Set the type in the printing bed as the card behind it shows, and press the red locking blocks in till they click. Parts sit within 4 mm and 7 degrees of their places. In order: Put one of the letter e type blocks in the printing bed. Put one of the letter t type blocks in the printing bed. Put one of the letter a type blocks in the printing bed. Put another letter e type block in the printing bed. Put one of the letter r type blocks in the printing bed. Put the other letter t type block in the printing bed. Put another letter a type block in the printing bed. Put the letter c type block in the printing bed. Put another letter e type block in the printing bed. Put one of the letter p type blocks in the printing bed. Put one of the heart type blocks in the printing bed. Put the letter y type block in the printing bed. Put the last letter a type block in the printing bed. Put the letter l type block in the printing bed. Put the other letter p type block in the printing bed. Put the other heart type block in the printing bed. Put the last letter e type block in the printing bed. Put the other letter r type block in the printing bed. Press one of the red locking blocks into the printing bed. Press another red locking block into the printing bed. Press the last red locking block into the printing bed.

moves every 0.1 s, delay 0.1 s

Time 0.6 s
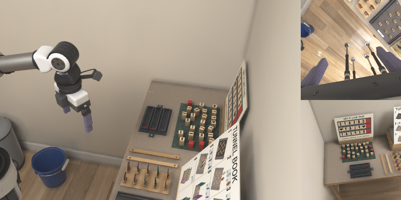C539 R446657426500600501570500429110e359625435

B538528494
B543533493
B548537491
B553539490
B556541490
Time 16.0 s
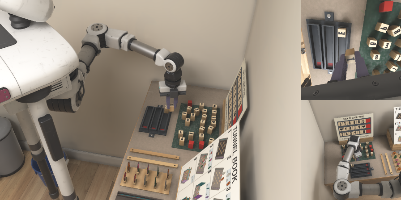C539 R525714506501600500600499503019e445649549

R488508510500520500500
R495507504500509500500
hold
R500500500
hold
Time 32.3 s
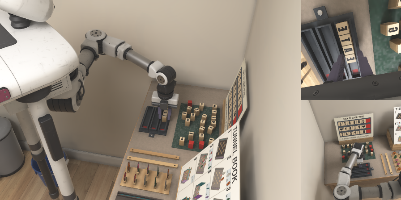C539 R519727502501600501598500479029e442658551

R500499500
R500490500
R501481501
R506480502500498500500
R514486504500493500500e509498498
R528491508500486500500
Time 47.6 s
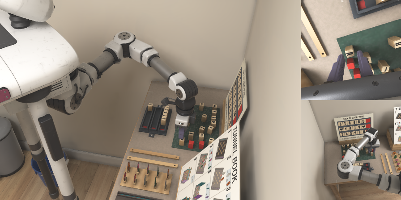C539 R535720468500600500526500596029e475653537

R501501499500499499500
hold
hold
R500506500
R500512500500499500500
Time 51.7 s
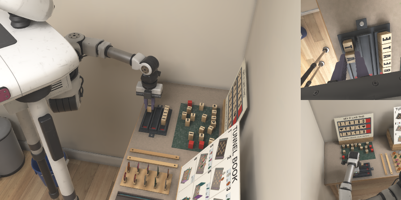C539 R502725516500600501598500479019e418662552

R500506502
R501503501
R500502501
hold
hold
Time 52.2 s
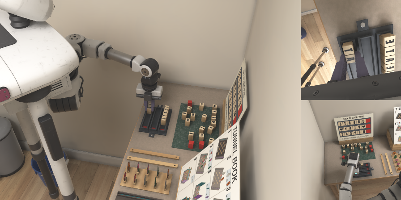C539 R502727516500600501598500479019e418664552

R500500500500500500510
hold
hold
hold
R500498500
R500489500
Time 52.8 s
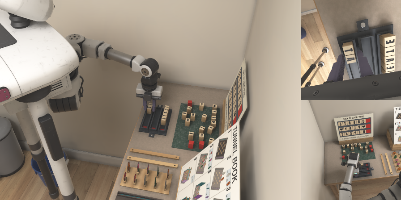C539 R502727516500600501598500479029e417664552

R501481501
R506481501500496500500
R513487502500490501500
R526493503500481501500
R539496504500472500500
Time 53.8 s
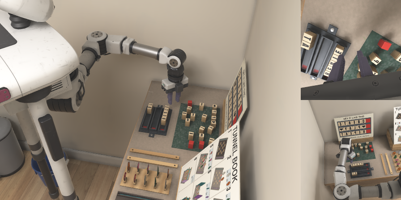C539 R532718519499600500584501554029e444659550

R558501507501457499500
R553502506500461500500
R546503505501466500500
R533505504501475499500
R521507503501485499500
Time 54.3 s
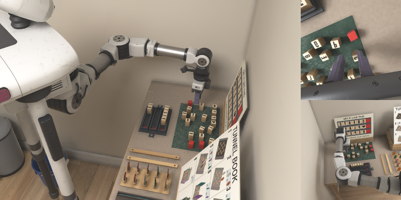C539 R559719521499600500531500595029e468659541

R509506502500493499500
hold
hold
hold
hold
R500506500
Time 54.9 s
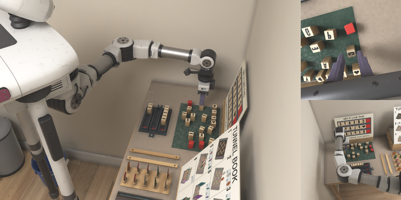C539 R563721522500600500522500598029e472660539

R500512500
R499516500
R500515500
R500512500
R500507500501500500483
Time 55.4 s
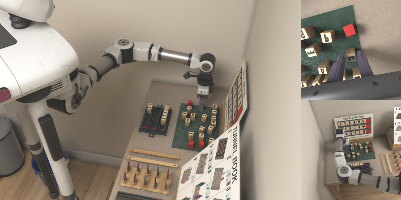C539 R562726522500600500522500598029e472663539

hold
hold
R500500500
hold
hold
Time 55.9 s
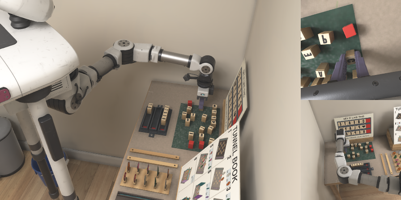C539 R562728522500600501522499598019e473664539

R500499500
R500493500500500500504
R500484500
R500475500
R499471500
R494477496499495500500
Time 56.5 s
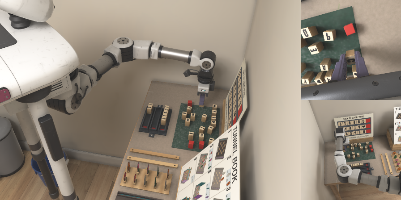C539 R562721522500600501522499598019e472661539

R487485492500488500500
R476492484500476500500
R465494475500464500500e475497513
R454496469499455500500e471496514
R449497465499450501500e469493513
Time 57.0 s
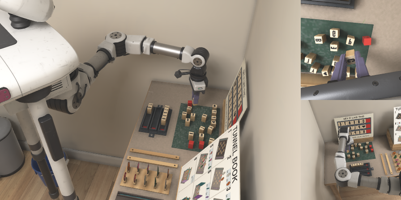C539 R551714514501600501482499598019e465656542

R446499463499447501500e470492511
R445500462500446501500
R448502466500450500500
R455503470500456500500
R467506478499467501500
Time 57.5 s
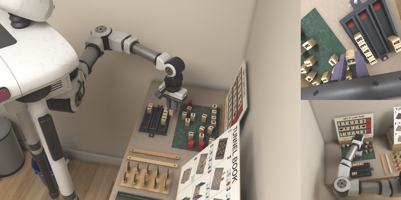C539 R524714496501600502412500547019e450652548

R479508485499479501500
R490507493499490501500
hold
R500500500
hold
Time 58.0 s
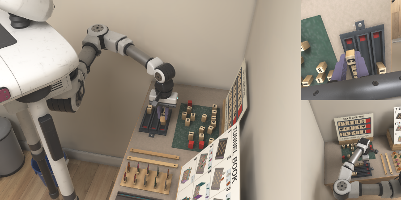C539 R516717491500600501402500522019e446651549

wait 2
R500509500
R501517499500499499500
R501520499
R501518500
R500514502
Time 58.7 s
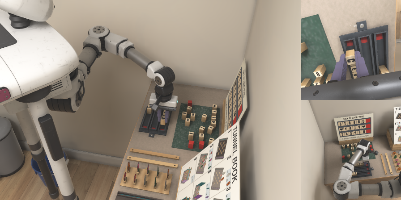C539 R516722491501600501402501521019e446653549

R500510502
R501506502
R501504501
hold
hold
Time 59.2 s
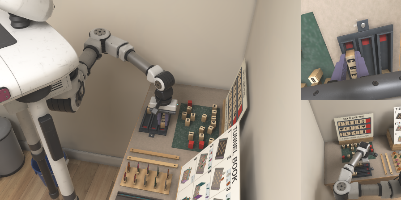C539 R516727492501600501402500521019e446655549

hold
R500500500500500500510
hold
hold
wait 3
R500495500
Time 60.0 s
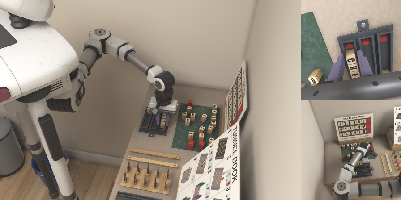C539 R516727492501600501402500521029e446655549

R500485500
R503480499
R509483496500501499500
R520490490500502499500
R534494484500503498500
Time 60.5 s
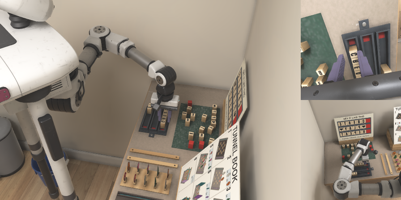C539 R519720491501600501402501522029e447652549

R546496478500504497500e545505484
R554497473499505496500
R558498470499505496500
R561500470499505496500
R558501472499505496500
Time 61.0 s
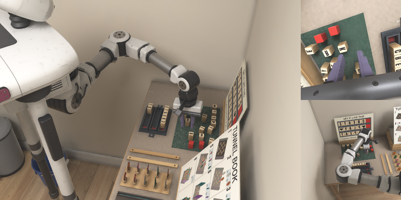C539 R544718477506600499405506529029e469654540

R552502475499504496500
R540504480499503496500
R527507486499502497500
R515507493
R507504498
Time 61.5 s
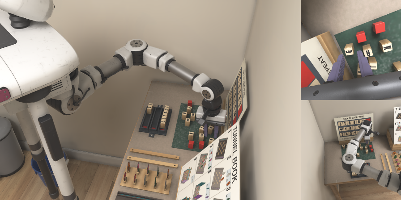C539 R565720466511599497407511535029e487657527

hold
R500500500
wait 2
R499506499
R499512499500501499500
R499516499
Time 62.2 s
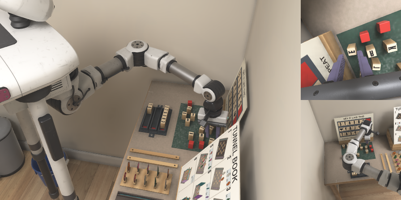C539 R566722466512599497407512535029e488658526

R499515500
R500511499
R500507499500500500483
R500503500
hold
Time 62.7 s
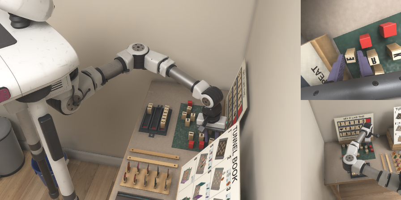C539 R566728466512599497407513536029e489661526

hold
hold
hold
R500499500
R500492500500500500504
R500484500
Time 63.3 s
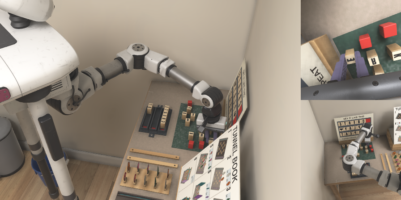C539 R566728466512599497407513536019e488661526

R500476500
R499472500
R496477503500505501500
R491486506500512501500
R483494512500523501500
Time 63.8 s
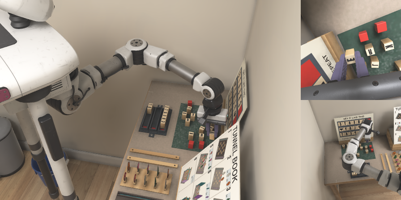C539 R565717466512599496408512538019e487655527

R474496518500533501500
R467497522501543502500e471506524
R462497524502549502500
R460498526502552502500
R460498527502552501500
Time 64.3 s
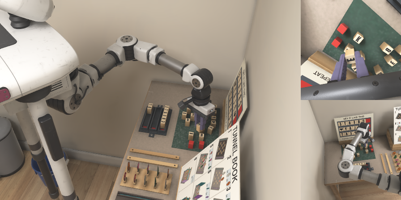C539 R551715475506600493448509585019e476657536

R460499526502552501500
R461499526502553500500
R461499526502553500500
R460500526502552500500
R460501526502552499500e458506514
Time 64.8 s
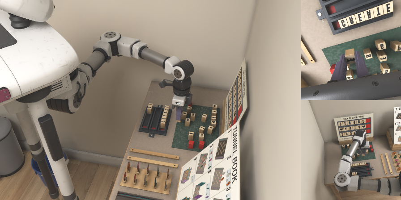C539 R531714490499600495538505593019e457657546

R461501526502552499500e457509512
R461502526501552499500e453506510
R461502526501552499500e452506507
R464502523501548498500
R470503519501541498500
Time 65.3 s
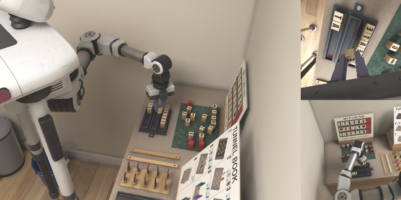C539 R510715503499600500597501526019e433661552

R479506514500529499500
R487506509500518500500
R494505504500509500500
hold
R500500500
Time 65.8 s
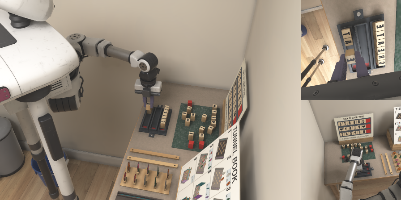C539 R500717510501600501598499479019e419663552

hold
R500501500
R500508500
R500516500
R500519500
R500517500
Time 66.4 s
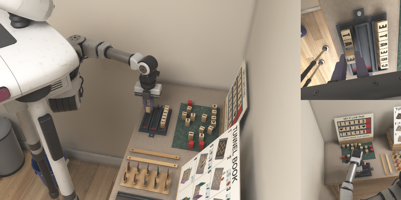C539 R500722510501600501598500479019e419665552

R501513501
R501510502
R500506502
R500504501
R500502500
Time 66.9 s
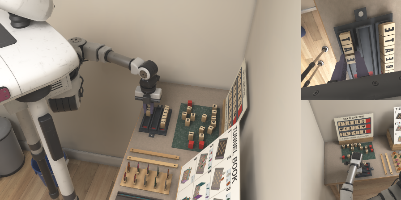C539 R500727511501600501598500479019e418668552

hold
R500500500
hold
R500500500500500501510
hold
R500500500500500500500
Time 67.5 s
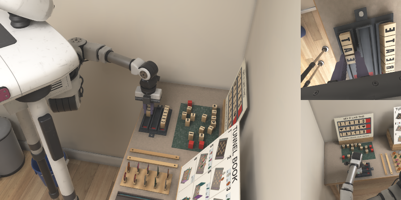C539 R500728511500600501598500479019e419668552

hold
hold
hold
R500498500
R500489500
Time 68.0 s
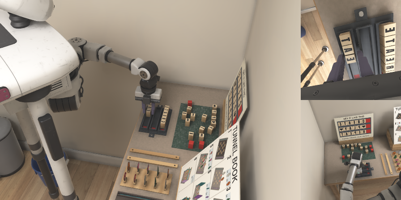C539 R500728511500600501598500479029e419668552

R501481500
R507482499
R516488498
R532492496500500499500
R546495494500500498500
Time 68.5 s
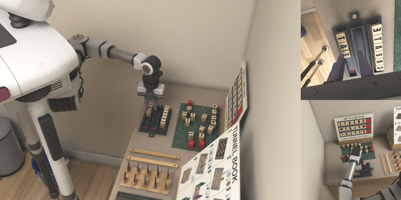C539 R505720510500600501598500479029e422664552

R559497491499500498500e556502495
R567497489499500498500e563502490
R571498489500500497500e563501486
R571498489500500497500e561499481
R571500489500500497500e558500478
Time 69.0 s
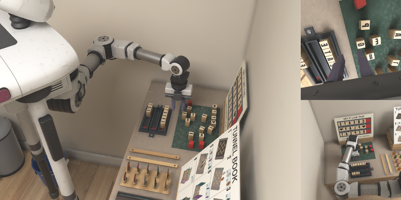C539 R537718505504600500598496479029e451664549

R570501489500500497500e555501474
R564502491500500497500
R556503492500500497500
R540505494500500497500
R525507497
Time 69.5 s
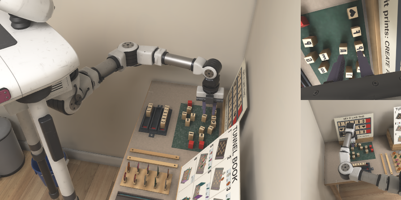C539 R569719499507600499597492479029e478664535

R511506500
hold
R500500500
hold
hold
hold
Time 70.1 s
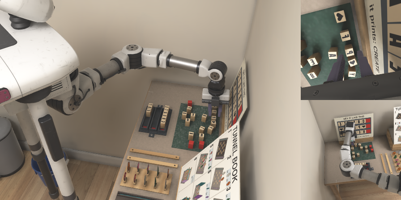C539 R574721499509600499597491479029e483665531

R500506500
R500513501
R500517501
R499515500
R500511499
R500507500500500500483
